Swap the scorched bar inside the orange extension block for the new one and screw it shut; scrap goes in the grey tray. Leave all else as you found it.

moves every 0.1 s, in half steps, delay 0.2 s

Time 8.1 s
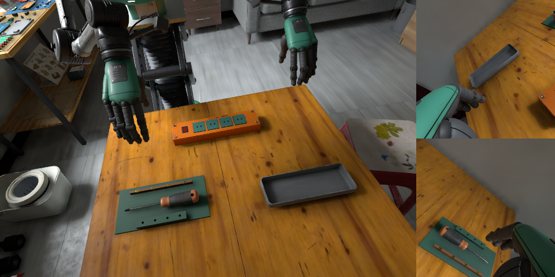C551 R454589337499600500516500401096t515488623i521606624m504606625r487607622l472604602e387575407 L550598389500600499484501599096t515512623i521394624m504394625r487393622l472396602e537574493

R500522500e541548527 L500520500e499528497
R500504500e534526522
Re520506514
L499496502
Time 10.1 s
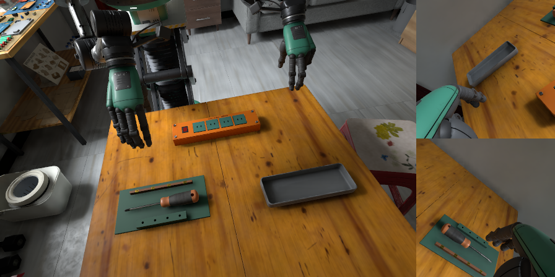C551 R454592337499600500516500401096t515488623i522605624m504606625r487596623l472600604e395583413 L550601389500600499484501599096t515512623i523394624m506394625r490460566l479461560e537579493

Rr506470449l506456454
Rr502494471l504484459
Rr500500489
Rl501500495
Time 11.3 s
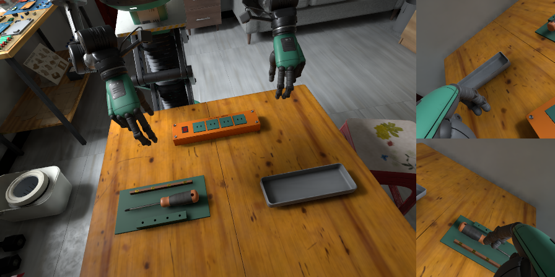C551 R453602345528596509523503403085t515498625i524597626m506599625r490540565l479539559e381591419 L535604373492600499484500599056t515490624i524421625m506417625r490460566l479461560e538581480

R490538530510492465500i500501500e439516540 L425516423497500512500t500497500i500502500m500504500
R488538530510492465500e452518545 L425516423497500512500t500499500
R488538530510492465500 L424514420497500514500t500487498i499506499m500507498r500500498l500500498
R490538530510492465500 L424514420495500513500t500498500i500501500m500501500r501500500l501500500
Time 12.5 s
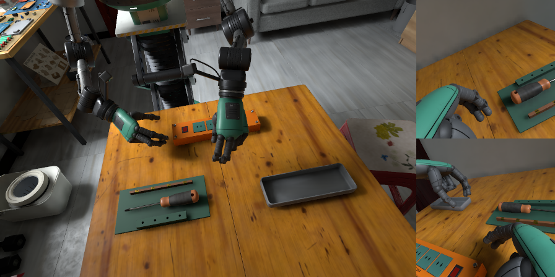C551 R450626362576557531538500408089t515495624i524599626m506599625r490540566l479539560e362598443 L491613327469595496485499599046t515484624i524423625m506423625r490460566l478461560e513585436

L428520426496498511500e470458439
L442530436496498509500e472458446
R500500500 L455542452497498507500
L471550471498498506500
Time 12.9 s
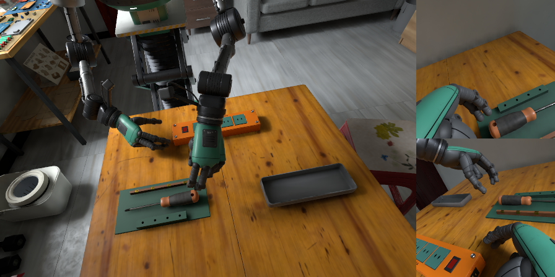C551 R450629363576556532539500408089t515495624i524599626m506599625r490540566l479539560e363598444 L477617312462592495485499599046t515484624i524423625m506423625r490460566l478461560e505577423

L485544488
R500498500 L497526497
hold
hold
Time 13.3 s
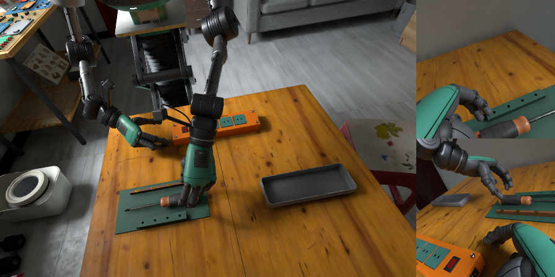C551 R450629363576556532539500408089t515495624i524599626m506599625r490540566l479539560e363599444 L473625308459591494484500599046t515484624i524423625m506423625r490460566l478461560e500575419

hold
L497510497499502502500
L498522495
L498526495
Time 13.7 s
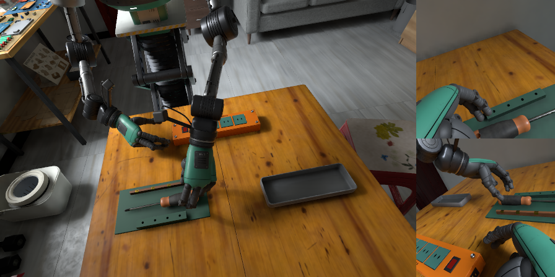C551 R450629363576556532539500408089t515495624i524599626m506599625r490540566l479539560e363598444 L472627307459591494485500599046t515484624i524423625m506423625r490460566l478461560e500575419

L499524497
L500520500
L502518501
L500512500
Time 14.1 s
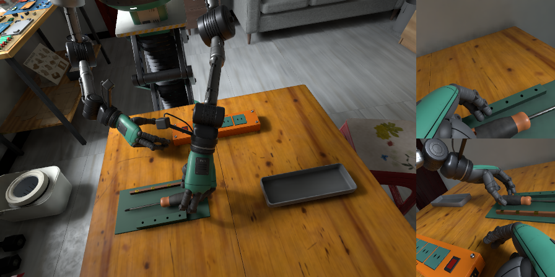C551 R450629363576556532539500408089t515495624i524599626m506599625r490540566l479539560e363598444 L472632307459591494485500599046t515484624i524423625m506423625r490460566l478461560e498573417

L500504500
hold
hold
Lt500497500i500502500m500503500
Lt500495500i500504500m500505500
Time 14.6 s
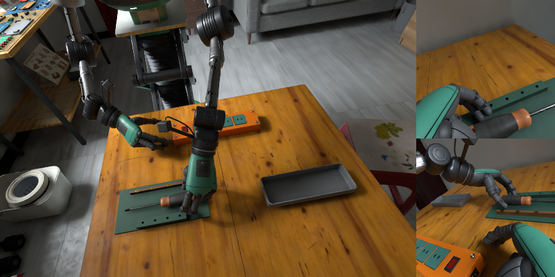C551 R450629363576556532539500408089t515495624i524599626m506599625r490540566l479539560e363598444 L472633307459591494485500599046t515484624i524423625m506423625r490460566l478461560e497573417

Lt500495500i500504500m500505500
Lt500495500i500504500m500505500
Lt500496500i500504500m500505500
Lt500496500i500504500m500505500
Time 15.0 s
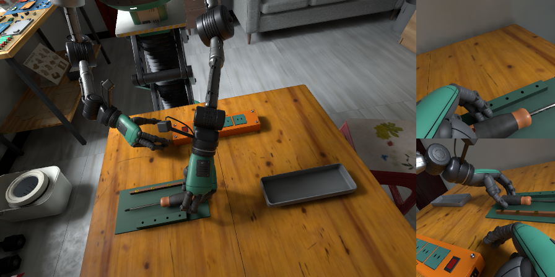C551 R450629363576556532539500408089t515495624i524599626m506599625r490540566l479539560e363598444 L472633307459591494485500599034t515478624i524428625m506429625r490460566l478461560e497573417

Lt500496500i500504500m500505500
Lt500501500i500501500m500501500
Lt500496499i500501500m500502499r500500499l500500499
Lt500495499r500500497l501500497
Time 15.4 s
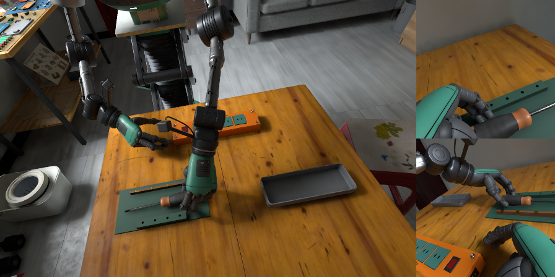C551 R450629363576556532539500408089t515495624i524599626m506599625r490540566l479539560e363598444 L472633307459591494485500599031t515477625i524430625m506432626r490460566l478461560e497573417

Lt500494499i500502500m500502499
L498492499499500504500r500500497l501500497
L499486497499500508500m500503499r500499498l500499498
L499478497499500514500r500499498
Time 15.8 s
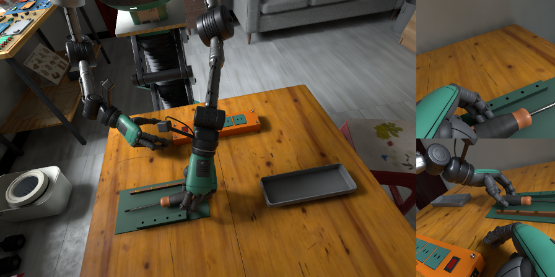C551 R450629363576556532539500408089t515495624i524599626m506599625r490540566l479539560e363598444 L472632307457590493485500599029t515476624i524430626m506432625r490460562l479461556e497573417

L499472497497500518500
L498470499496500520500
L496470500496500520500
L494470500496500522500
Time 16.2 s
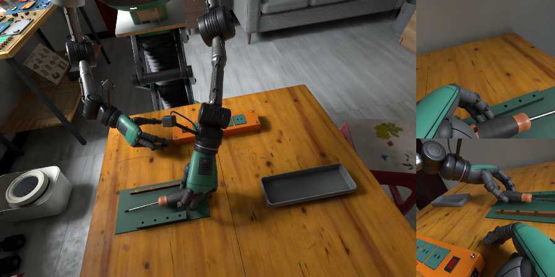C551 R450629363576556532539500408089t515495624i524599626m506599625r490540566l479539560e363598444 L471627306446584492485500599029t515476624i524431626m506432625r490459561l479460555e499574418

L492470499497500523500
L492470499497500523500
L490468498496500522500
L487472499496500522500
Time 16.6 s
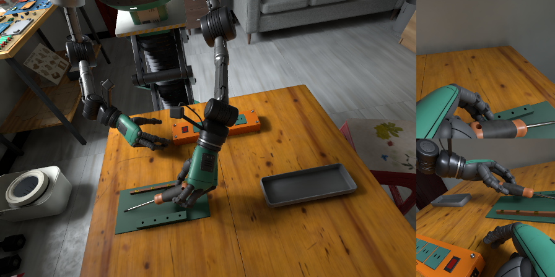C551 R450629363576556532539500408089t515495624i524599626m506599625r490540566l479539560e363598444 L469620306434575490485500599028t515475624i524432625m506432625r490459561l479460555e500575419

L486472499497500523500
L486476499498500521500
L488478497497500518500
L492486499497500512500
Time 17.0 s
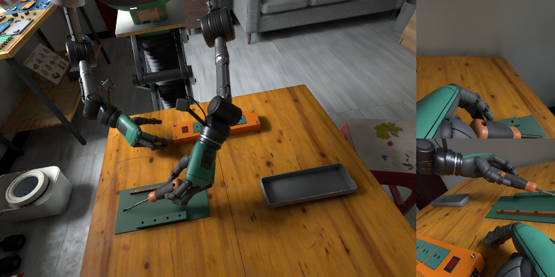C551 R450629363576556532539500408089t515495624i524599626m506599625r490540566l479539560e363598444 L466615305424564488485500599028t515475624i524432625m506432625r490459561l479460555e499576419

hold
hold
hold
L500476500498504499500t501489498i499503499m500506499
L498452499497510497500t502480495i499508498m499510497r500499499l500500499
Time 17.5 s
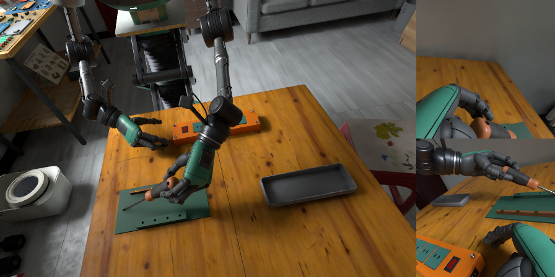C551 R450629363576556532539500408089t515495624i524599626m506599625r490540566l479539560e363598444 L465613305422561488485500599028t515475624i524432625m506432625r490459561l479460555e498576419

L495432496488528487500t503472490i499512496m499515494r500499498l500499498
L491428494477548476500r500500497
L485428494471562469500t503473490i498513496m500517493r500499497l500499498
L478436500470566467500m500517494l500499498
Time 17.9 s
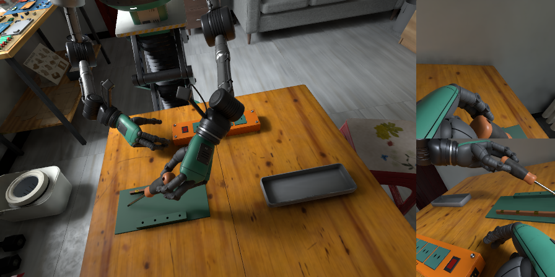C551 R450629363576556532539500408089t515495624i524599626m506599625r490540566l479539560e363598444 L465604305424565494498506600024t516472624i524434625m506433625r490458560l478459554e500569415

L468440511468568466500i498512497r500499498
L471450519473556470500
L481470514485532483500
hold
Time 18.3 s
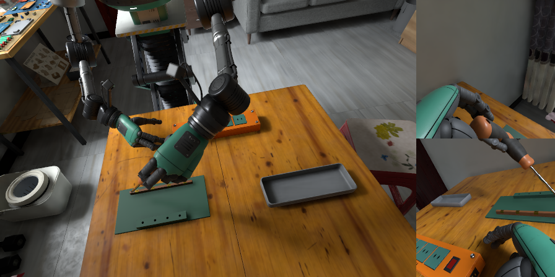C551 R450629363576556532539500408089t515495624i524599626m506599625r490540566l479539560e363598444 L460591307445583510549522584024t516473624i523434625m507433626r490458557l478458552e496548404

hold
hold
L497486512495512491500
L489472528488524482500
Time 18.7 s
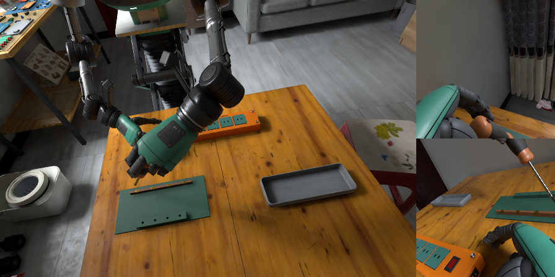C551 R450629363576556532539500408089t515495624i524599626m506599625r490540566l479539560e363599444 L459590308448584511554523581024t516473624i523434625m507433626r490458556l478458552e495545403

L483458549481538473500t501473490r499499499l500500499
L477452568477550467500
L474450582473560466500e527534519
L475458589473564466500e526524517
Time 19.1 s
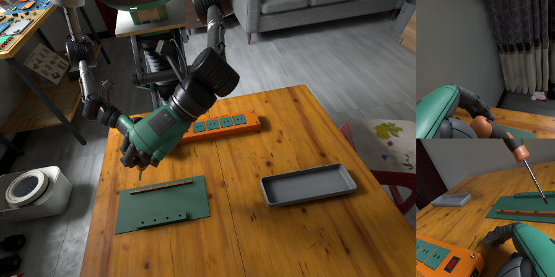C551 R450629363576556532539500408089t515495624i524599626m506599625r490540566l479539560e363598444 L457585314463592511571521567024t516473624i523434625m507433626r490457556l478458551e499556407

L482468590475570471500e524510510
L489476582479574477500e533488504
L499488573484578485500e540468497
L506494565488580491500e529462492
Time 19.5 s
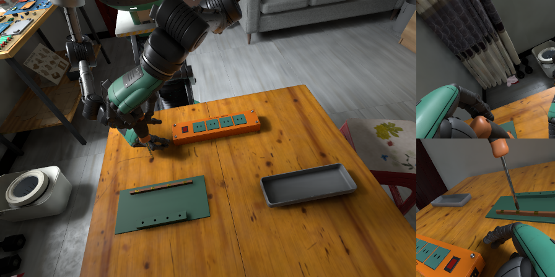C551 R450629363576556532539500408089t515495624i524599626m506599625r490540566l479539560e363599444 L454577332489599502596510525024t516473624i523434625m507433626r490457556l478458551e505559409

L511498554495580496500e511456487
L512502546498580499500e500448478
L513504537500580500500e494440478
L515504534502582501500e485436479
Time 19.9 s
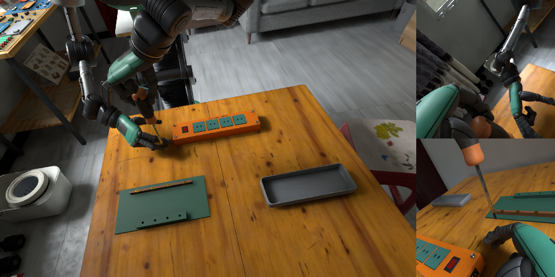C551 R450629363576556532539500408089t515495624i524599626m506599625r490540566l479539560e363598444 L455577344496600498595503470024t516473624i523434625m507433626r490457556l478458551e509550407

L515502532502580501500e480436479
L515502532501580503500e479442483
L515502532501578503500e477448487
L514504529502574501500e478456491
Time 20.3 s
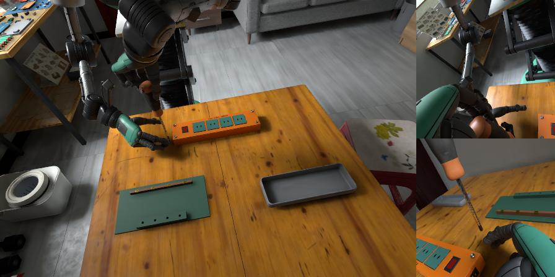C551 R450629363576556532539500408089t515495624i524599626m506599625r490540566l479539560e363599444 L458579353496600501558503419024t516473624i523434625m507433626r490457556l478458551e506539404

L510512523500558500500e485468494
L507522516500540500500e491482496
L505518509502520501500e494492498
hold
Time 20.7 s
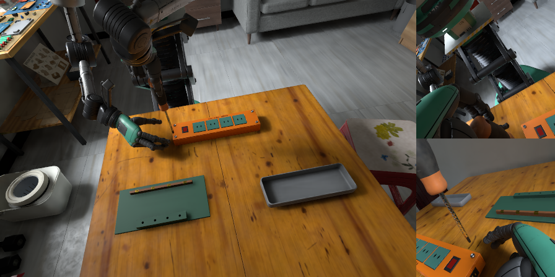C551 R450629363576556532539500408089t515495624i524599626m506599625r490540566l479539560e363598444 L460581357497600502522503403024t516473624i523434625m507433626r490457556l478458551e503532402

L500498500500500500500
hold
Lt501473491m499517493l501502502
Lm499515494
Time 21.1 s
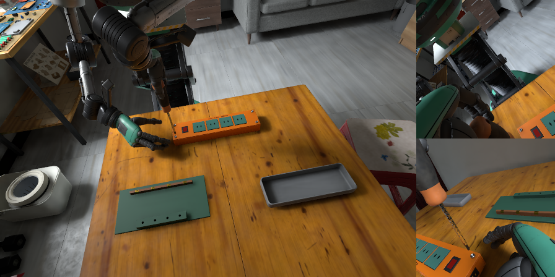C551 R450629363576556532539500408089t515495624i524599626m506599625r490540566l479539560e363599444 L461583358497600503517503402024t516473624i523434625m507433626r490457556l478458551e503532402

Ll502502502
L500500500l502502502
hold
hold
hold
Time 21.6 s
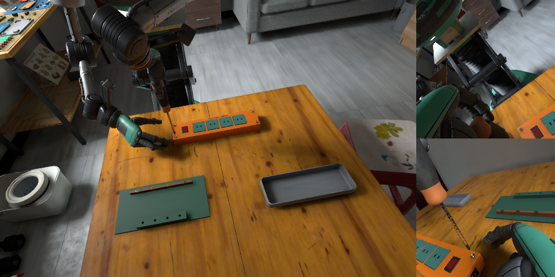C551 R450629363576556532539500408089t515495624i524599626m506599625r490540566l479539560e363599444 L461583358497600503517503402024t515473624i523434625m506433626r490457556l479462553e503532402

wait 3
R511506504
R523512507501500498500
R529514509
R529514509
R529516509500498500500
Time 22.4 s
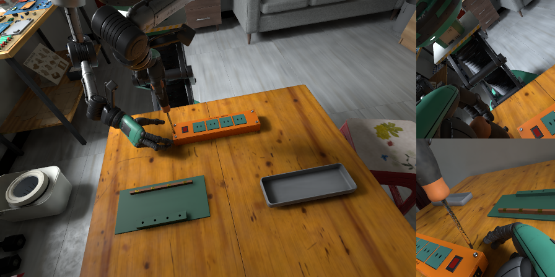C551 R453631364577556532539500408089t515495624i524599626m506599625r490540566l479539560e365599444 L461583358497600503517503402024t515473624i523434625m506433626r490457556l479462553e503532402

R529516509e507498492
R529514509e499496487
R525514508e500498489
R516508504
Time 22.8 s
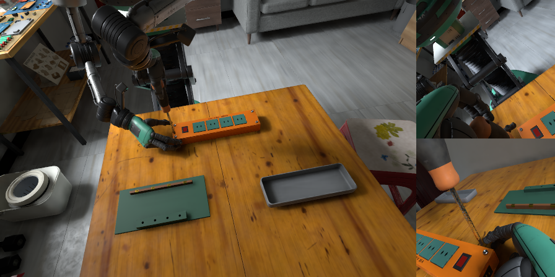C551 R460634366576556533540500408089t515495624i524599626m506599625r490540566l479539560e367599442 L461583358497600503517503402024t515473624i523434625m506433626r490457556l479462553e503532402

R507504503501500498500
hold
R499500502
Rt500503500i500498500m500497500
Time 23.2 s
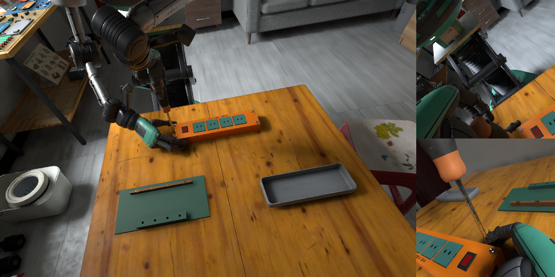C551 R461635366577555533540500408089t515495624i524599626m506599625r490540566l479539560e367599442 L461583358497600503517503402024t515473624i523434625m506433626r490457556l479462553e503532402

Rt500505500i500495500m500495500
Rm500495500
Rt500504500i500496500m501495500
Rt500505500i500496500m501495500
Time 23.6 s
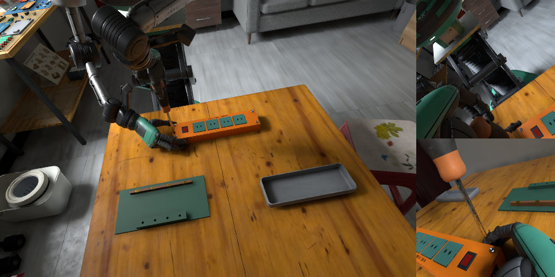C551 R461635366577555533540500408080t515499625i524595626m506595625r490540566l479539560e367599442 L461583358497600503517503402024t515473624i523434625m506433626r490457556l479462553e503532402

Ri500496500m500495500
Rt500504500i500501500m500495500
Rt499500500i499500500m499500500
Rt500510500i499494500m500495499r500500499l500500499
Rt501522499i499488500m500489499r500500497l500500497
Rt502530497i499485500m500485498
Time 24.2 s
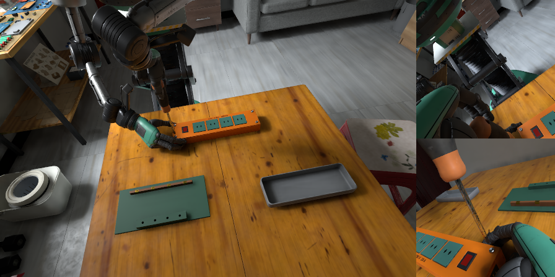C551 R461635366577555533540500408072t515504624i523592625m506590625r490540566l479539560e367599442 L461583358497600503517503402024t515473624i523434625m506433626r490457556l479462553e503532402

Rt501529497r500500497l501500497
Rt501530496i499483500m500484498r500500497
Rr500500497l501501498
Rr500500497l500500498
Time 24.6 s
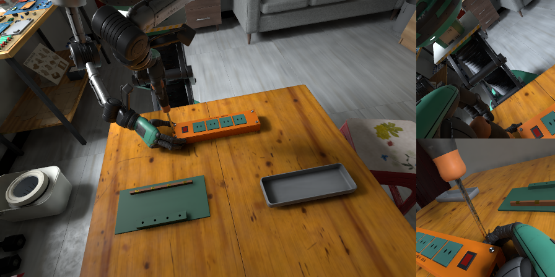C551 R461635366577555533540500408068t516506624i523591625m507589625r490540561l479540555e367599442 L461583358497600503517503402024t515473624i523434625m506433626r490457556l479462553e503532402

L500500500
Rr500501497l500500498 L502508501501504503500
L502514501501506503500
L502512501
Rr499501499l500501499 L500504500
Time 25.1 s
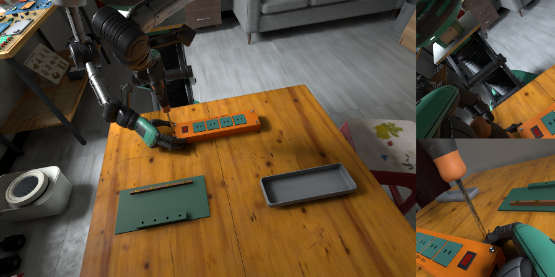C551 R461635366577555533539500408068t516506624i523591625m507589625r491540558l479540553e367599442 L461584358496600503515504401024t515473624i523434625m506433626r490457556l479462553e503533402

hold
hold
Rr500501499l500501499 L500504500
L500510500
L500512500
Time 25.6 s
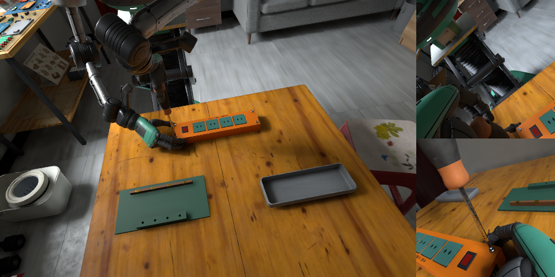C551 R461635366577555533539500408068t516506624i523591625m507589625r490541557l478541552e367599442 L461585358496600504515504401024t515473624i523434625m506433626r490457556l479462553e502533402

L500510500
hold
hold
L500506500500492500500
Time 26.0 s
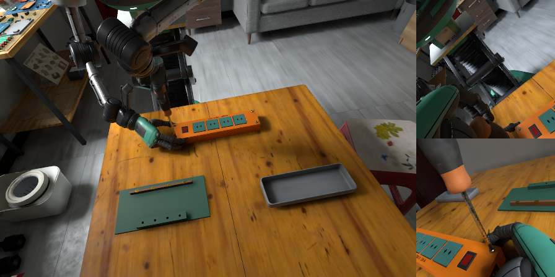C551 R461635366577555533539500408068t515506624i523591625m507589625r490542556l478542551e367599442 L461587358496600504514504401024t515473624i523434625m506433626r490457556l479462553e502534402

L500506500500480500500
L500506500500466500500
L501506503500452500500
L501506503500436500500e563508521
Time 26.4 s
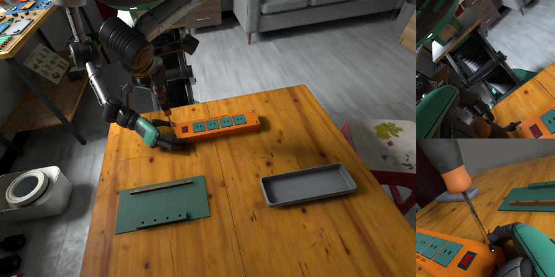C551 R461635366577555533539500408068t515506624i523591625m507589625r490542556l478542551e367599442 L461587358495600503523504403024t515473624i523434625m506433626r490457556l479462553e505535403

L503506503500422500500
L501508503500410500500
L500508504500400500500e600510552
L500506504502394501500e600500561
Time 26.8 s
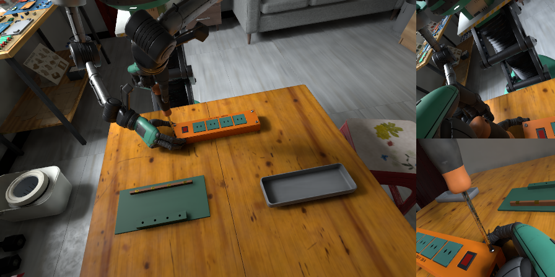C551 R461635366577555533539500408068t515506624i523591625m507589625r490542556l478542551e368599442 L460587358495600500570503429024t515473624i523434625m506433626r490457556l479462553e520537409

L500508504502392501500
L499508502500392500500
L499508502500394500500e564478560
L499506502499402502500e548468547
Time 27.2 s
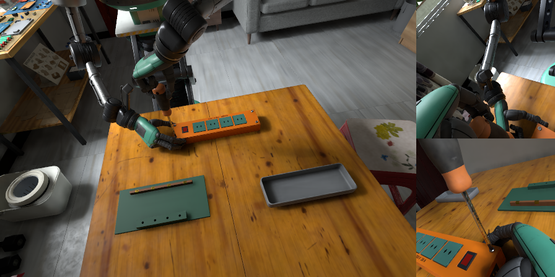C551 R461635366577555533539500408068t515506624i523591625m507589625r490542556l478542551e367599442 L460587359497600497600503495024t515473624i523434625m506433626r490457556l479462554e537535421

L499506504499412502500
L497506503500418500500
L497506501501420498500
L497506501500428500500
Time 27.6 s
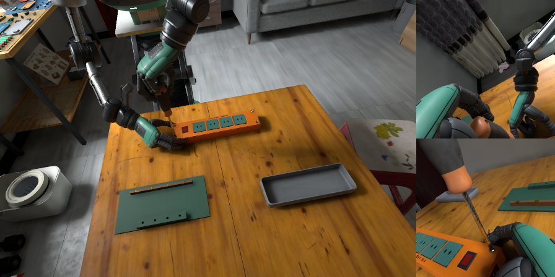C551 R461635366577555533539500408068t515507624i523591625m507589625r490542556l478542551e367599442 L460587359499600495583504555024t515473624i523434625m506433626r490457556l479462554e545529428

L497506501500444500500
L500506500500462500500
hold
hold
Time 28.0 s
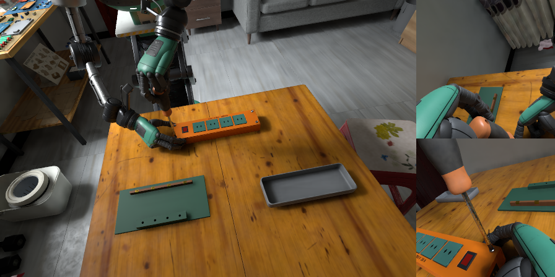C551 R461635366577555533539500408068t515507624i523591625m507589625r490542556l478542551e367599442 L459587359500600494555504583024t515473624i523434625m506433626r490457556l479462554e544528427

Rt500529497i500483500m499483498r500501500
hold
L500506500500494500500
L500506500500486500500
L499506502501476498500
